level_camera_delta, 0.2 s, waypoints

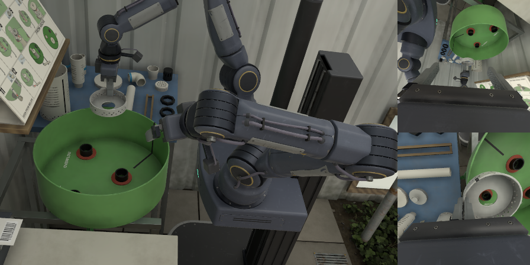R -194 778 1128, 0 100 1, 7 1 -100, 2. L 24 567 694, -26 73 63, -92 0 -39, 110. Base. Camera 1749, 8 63 77, 99 -13 0

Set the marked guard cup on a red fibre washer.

R513527454499487500498 B500500500
